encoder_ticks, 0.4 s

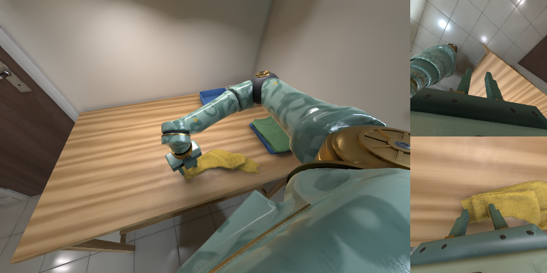R joints 89 41 -101 120 -139 101 57, 401 -169 24, -1 -8 -100, -12 -99 8, 46. L joints 117 71 -100 117 133 -112 -8, 439 343 191, 1 -1 -100, 100 1 1, 30. Torso joints 257. Base. Head -40 49. Camera 161 -50 509, 50 -42 -75, -64 -77 0
3060,2516,902,3417,470,3193,2702,46,3376,2860,915,3378,3560,776,1957,30,257,0,0,2048,1593,2603

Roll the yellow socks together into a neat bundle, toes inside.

3056,2516,900,3413,467,3189,2701,46,3376,2860,915,3378,3560,776,1957,30,257,0,0,2048,1593,2603
